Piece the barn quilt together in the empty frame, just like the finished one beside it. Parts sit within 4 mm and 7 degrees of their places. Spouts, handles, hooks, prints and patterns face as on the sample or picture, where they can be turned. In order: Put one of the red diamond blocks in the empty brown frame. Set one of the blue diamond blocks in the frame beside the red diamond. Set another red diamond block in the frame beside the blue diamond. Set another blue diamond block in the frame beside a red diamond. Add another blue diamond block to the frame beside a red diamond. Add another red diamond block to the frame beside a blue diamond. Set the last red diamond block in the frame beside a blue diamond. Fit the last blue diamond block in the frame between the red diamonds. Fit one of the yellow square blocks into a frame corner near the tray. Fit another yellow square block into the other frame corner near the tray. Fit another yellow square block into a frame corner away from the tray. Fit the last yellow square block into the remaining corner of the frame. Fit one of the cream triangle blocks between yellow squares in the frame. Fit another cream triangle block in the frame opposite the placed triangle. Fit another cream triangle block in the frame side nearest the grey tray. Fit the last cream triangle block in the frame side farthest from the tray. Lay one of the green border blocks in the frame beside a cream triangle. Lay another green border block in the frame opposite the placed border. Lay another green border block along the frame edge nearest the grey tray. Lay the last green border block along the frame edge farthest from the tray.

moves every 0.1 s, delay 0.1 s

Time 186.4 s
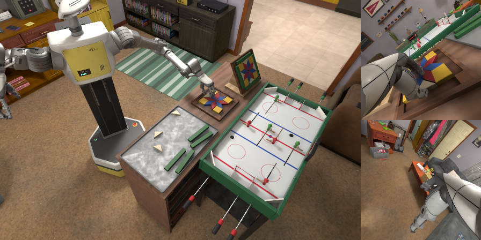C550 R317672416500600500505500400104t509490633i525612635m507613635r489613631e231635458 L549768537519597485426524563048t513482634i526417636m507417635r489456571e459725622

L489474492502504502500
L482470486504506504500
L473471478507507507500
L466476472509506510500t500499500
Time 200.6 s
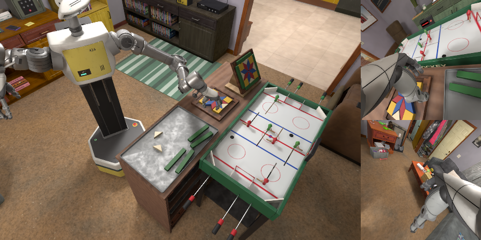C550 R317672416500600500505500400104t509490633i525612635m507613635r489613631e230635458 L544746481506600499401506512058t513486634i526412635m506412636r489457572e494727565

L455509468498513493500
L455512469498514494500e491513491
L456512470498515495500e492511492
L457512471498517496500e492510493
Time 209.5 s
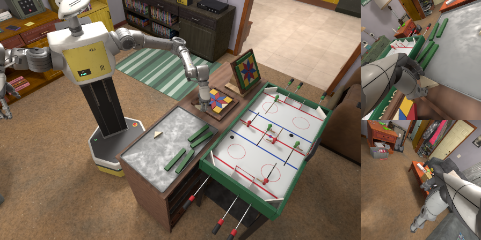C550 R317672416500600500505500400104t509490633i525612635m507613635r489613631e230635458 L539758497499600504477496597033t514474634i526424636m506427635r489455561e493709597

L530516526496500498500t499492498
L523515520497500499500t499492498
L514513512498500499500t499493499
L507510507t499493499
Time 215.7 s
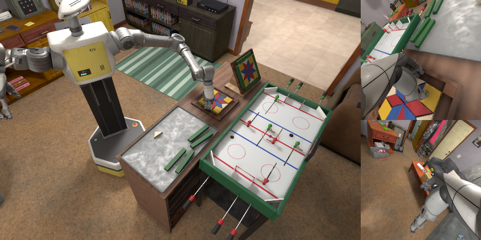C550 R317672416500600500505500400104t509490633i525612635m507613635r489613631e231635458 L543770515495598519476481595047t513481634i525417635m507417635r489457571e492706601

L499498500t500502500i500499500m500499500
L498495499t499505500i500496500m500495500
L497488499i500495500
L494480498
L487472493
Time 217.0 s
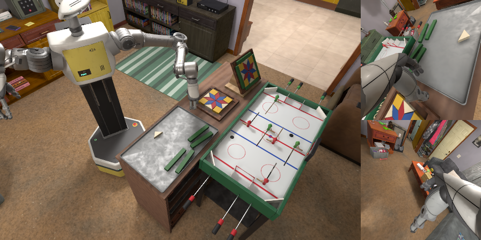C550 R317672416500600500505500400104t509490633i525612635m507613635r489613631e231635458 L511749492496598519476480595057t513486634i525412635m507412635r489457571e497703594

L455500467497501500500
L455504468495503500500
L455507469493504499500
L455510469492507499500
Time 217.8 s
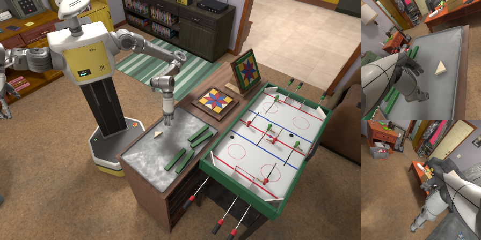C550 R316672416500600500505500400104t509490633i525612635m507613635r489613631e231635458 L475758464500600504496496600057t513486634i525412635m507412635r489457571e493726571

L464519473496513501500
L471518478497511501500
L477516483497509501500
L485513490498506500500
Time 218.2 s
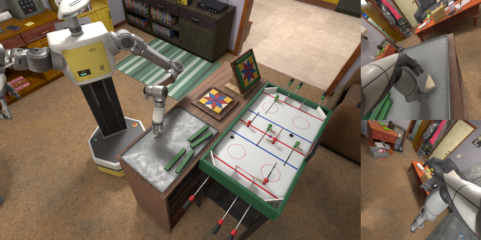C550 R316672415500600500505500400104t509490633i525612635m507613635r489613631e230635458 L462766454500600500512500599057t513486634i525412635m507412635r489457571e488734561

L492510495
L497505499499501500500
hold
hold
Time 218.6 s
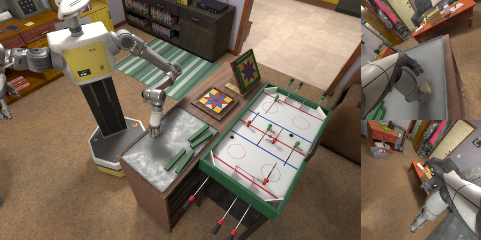C550 R316672416500600500505500400104t509490633i525612635m507613635r489613631e230635458 L460768452500600499515501599057t513486634i525412635m507412635r489457571e487736560

hold
hold
L500500501
L501500501
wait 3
L500504502
L500508502
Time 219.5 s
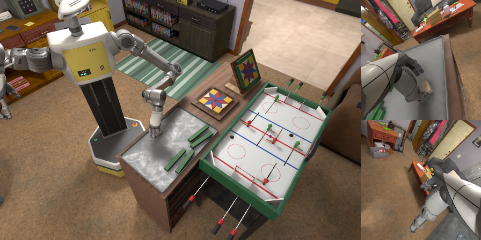C550 R316672415500600500505500400104t509490633i525612635m507613635r489613631e230635458 L460769452500600499515501599057t513486634i525412635m507412635r489457571e487736561

L500511501
L500511501
L500510501
L500507501
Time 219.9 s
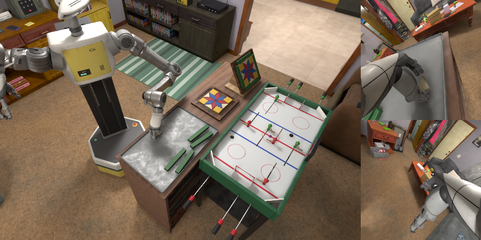C550 R316672415500600500505500400104t509490633i525612635m507613635r489613631e230635458 L461773452500600499515501599057t513486634i525412635m507412635r489457571e485738562

L500503501
hold
hold
Lt501495500i500503500m500503500
Lt501492500i500507500m500507500
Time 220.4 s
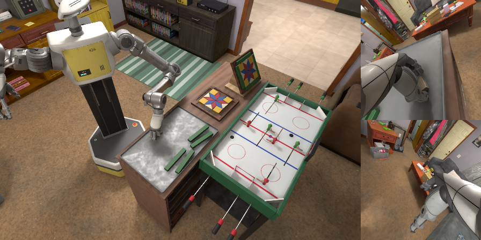C550 R316672415500600500505500400104t509490633i525612635m507613635r489613631e230635458 L461775452500600499515501599057t513485634i525412635m507412635r489457571e485738562

Lt502489500i500510500m500510500
Lt502491500i500511500m500511500
Lt501496500i500505500m500505500
Lt500502500i500505500m500499500
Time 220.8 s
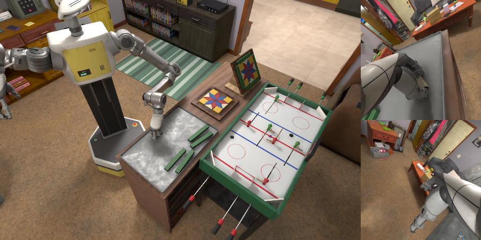C550 R316672415500600500505500400104t509490633i525612635m507613635r489613631e230635458 L461775452500600499515501599037t514476635i525423636m507422636r489457571e485738562

L500500501t500495499i500501500m500502499
Lt501491498i500501499m500504499r500500497
Lt500494499m500503499
Lt500495499i500503499m500504499r500500497
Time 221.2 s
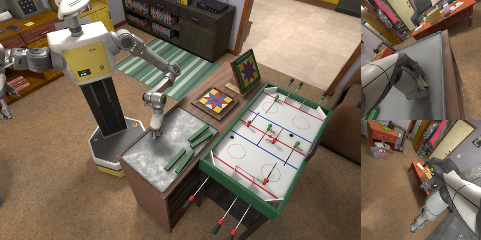C550 R316672415500600500505500400104t509490633i525612635m507613635r489613631e230635458 L461775452500600499515501599035t514475634i526424635m507422635r489456569e485738562

Lt500496499r500500497
Lt500496499
Lt500495499r500499498
L501494501
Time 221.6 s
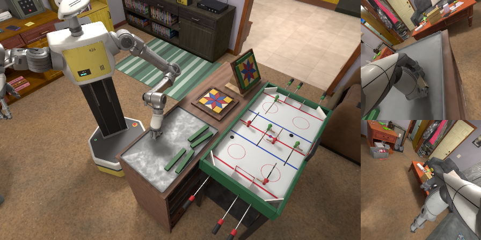C550 R316672415500600500505500400104t509490633i525612635m507613635r489613631e230635458 L461775452500600499515501599035t514475634i526426635m507422635r489456566e485738562

L502486502500499501500t500494499i499501500m500504499r500499498
L506478505500496501500t500494499
L513474510501493500500t500494499
L523475518501490499500t500494499
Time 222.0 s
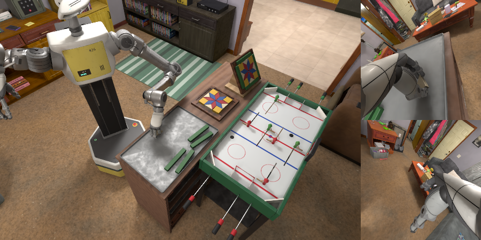C550 R316672415500600500505500400104t509490633i525612635m507613635r489613631e230635458 L462769453499600499511501599035t514475634i525426635m507422635r489455564e487735563

L532479524501486500500
L539485529502484500500t500494499m500505499r500499499
L543490531502484500500t500493499i500502500
L545494532502484500500t500493499r500499499
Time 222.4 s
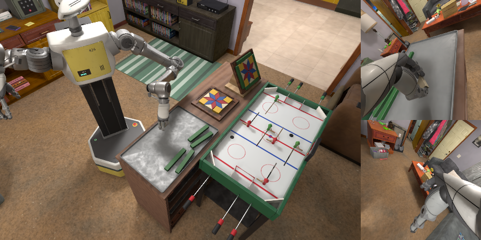C550 R316672416500600500505500400104t509490633i525612635m507613635r489613631e230635458 L476761464500600501491499600035t514475634i525426635m507423635r489455563e490728575

L545497532501484500500t500493499r500500499
L545498532501484500500t500493499
L544499532501485500500t500493499
L544500532502484499500t500493499e495491525
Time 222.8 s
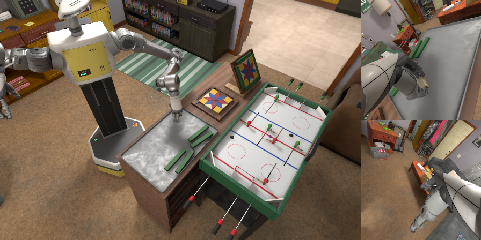C550 R316672416500600500505500400104t509490633i525612635m507613635r489613631e230635458 L495759477498600502468498595034t514475634i526426635m507423635r489454562e489722589

L544501532502484499500t500493499e493494522
L545500531501484500500t499493499
L545500531501484500500t499493499
L545500532501483499500t499493499
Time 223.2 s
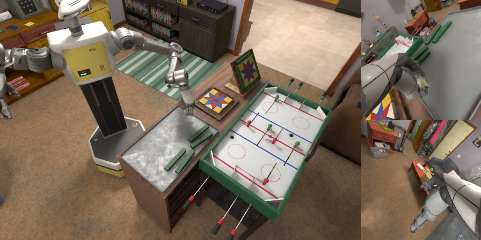C550 R317672416500600500505500400104t509490633i525612635m507613635r489613631e230635458 L514760490497600503448496585034t514475634i526426635m507423635r489454562e487719598

L545499532501483499500t499493499
L544498532500482499500t499493499
L544498531500482499500t499493498
L544498531500482499500t499493498
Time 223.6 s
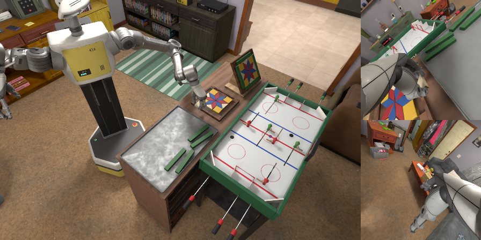C550 R317672416500600500505500400104t509490633i525612635m507613635r489613631e230635458 L533759504496600502428496569034t514475634i526426635m507423635r489454562e485717603

L544498532500482498500t499493498m500506498
L543499532500481498500t499494499
L543500533500481498500t499494499
L543502533500482498500t499493499m500505499
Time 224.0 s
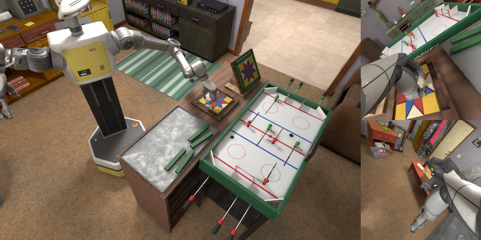C550 R317672416500600500505500400104t509490633i525612635m507613635r489613631e230635458 L552759517497600501412497547034t514475634i525426635m507423635r489454562e484717604

L542505533500482498500t499493499
L540507532500483497500t499493499
L538507531500484497500t499493499
L533508528500486498500t499493499
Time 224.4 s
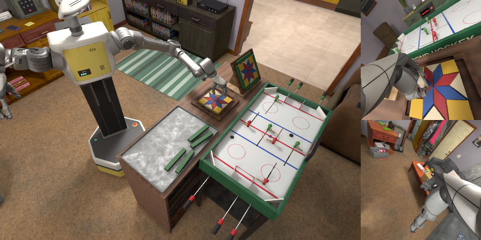C550 R317672416500600500505500400104t509490633i525612635m507613635r489613631e230635458 L570761531499600500403499524034t514475634i525426635m507423635r489454562e484719602

L527509522501488499500t499493499
L519509515501492499500t499493499
L511509509501495499500t499493499e502502495
L504507505500497499500t499493498
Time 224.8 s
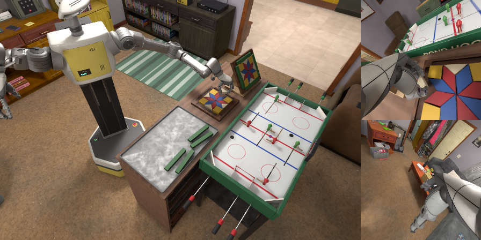C550 R317672416500600500505500400104t509490633i525612635m507613635r489613631e231635458 L580765540500600500400500509034t514475634i525426635m507423635r489454562e486720598

Lt499493498
L499500500500500499500t499493498
Lt499493499
L499499500t498493499
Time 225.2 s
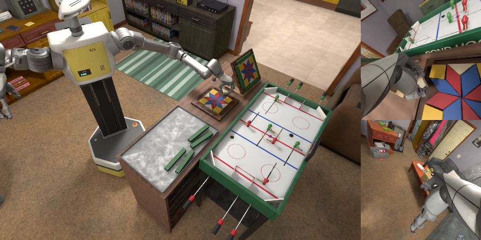C550 R317672416500600500505500400104t509490633i525612635m507613635r489613631e231635458 L581766541501600500400501507034t514475634i525426635m507423635r489454562e486720598

Lt498493499
Lt498493499
L498498500t498493499
Lt498493499
Lt498493498
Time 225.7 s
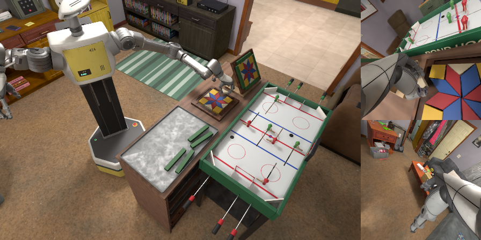C550 R317672416500600500505500400104t509490633i525612635m507613635r489613631e231635458 L581766540501600500400501507034t514475634i525426635m507423635r489454562e486720598

Lt498493498
Lt498493499
Lt498493499
L499502501t498493499i500501500
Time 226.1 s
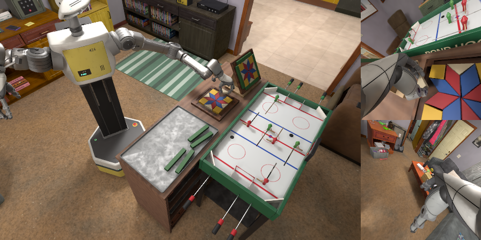C550 R317672416500600500505500400104t509490633i525612635m507613635r489613631e231635458 L581766540501600500400501507034t514475634i525426635m507423635r489454562e486720598

L499506501t498493499
L499510500t498493499
L499510500t498493498
L499508501t498493498m500506498
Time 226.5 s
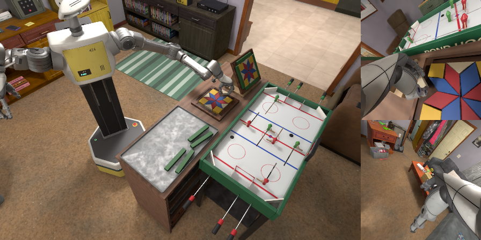C550 R317672416500600500505500400104t509490633i525612635m507613635r489613631e231635458 L581770540501600500400501507034t514475634i526426635m507423635r489454562e485722597

L499505501t498494498
L499502500t498494499
L499500500t498493499m500505498
Lt498493499
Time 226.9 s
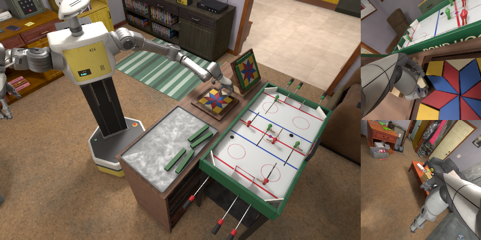C550 R317672416500600500505500400104t509490633i525612635m507613635r489613631e231635458 L581772540501600500400501507034t514475634i526426635m507423635r489454562e485723597

Lt498493499
Lt499506500i500501500m500498500
Lt499507500i500501500m500497500
Lt499507500i500499500m499497500
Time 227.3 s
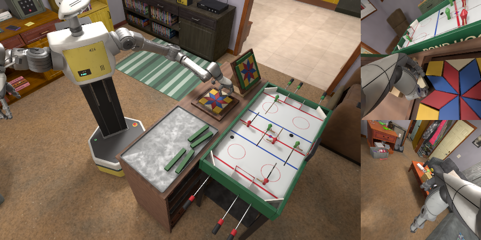C550 R317672416500600500505500400104t509490633i525612635m507613635r489613631e231635458 L581772540501600500400501507037t514478634i526426635m507422635r489454562e485723597

Lt499506500i500499500m499497500
Lt500502500m500497500
Lt500499500m501497500
Lm501497500
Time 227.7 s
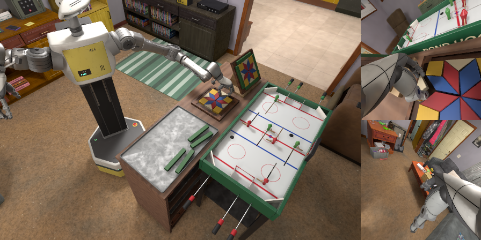C550 R317672416500600500505500400104t509490633i525612635m507613635r489613631e231635458 L581772540501600500400501507045t513483634i526426635m506418635r489454562e485723597

Lt500499500m500497500
Lm500496501
hold
Lt500501500m500497500
Lm499498500
Lm499498500
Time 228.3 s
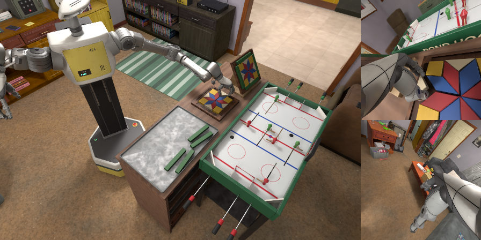C550 R317672416500600500505500400104t509490633i525612635m507613635r489613631e231635458 L581772540501600500400501507048t513483634i526426635m506412636r489454562e485723597

L499498501500500501500t500499500i500492500m500505500r500502509
L501492501501500506500
L501486502501500510500
L498485509501500510500t500499500
L493490518501500508500
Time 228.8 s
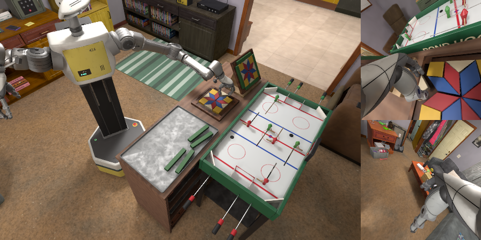C550 R317672416500600500505500400104t509490633i525612635m507613635r489613631e231635458 L581769541491600501401491507048t513482634i526418635m507417636r489456571e489718596

L491495523500500507500
L491499522500500506500
L494503515501500504500
L497507506
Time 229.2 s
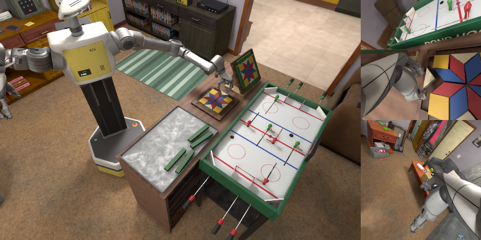C550 R317672416500600500505500400104t509490633i525612635m507613635r489613631e231635458 L577768550482598501402482507048t513481634i526418635m507417636r489456571e487715601

L496507500500500501500
L494503496
L491500494
L489499494
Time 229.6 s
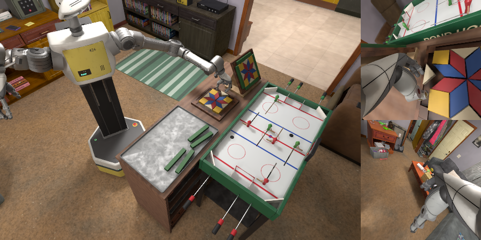C550 R317672416500600500505500400104t509490633i525612635m507613635r489613631e231635458 L576770549480598501402480507048t513481634i526418635m507417636r489456571e487716601

L489499494
L490499493
L492500495
L495499497
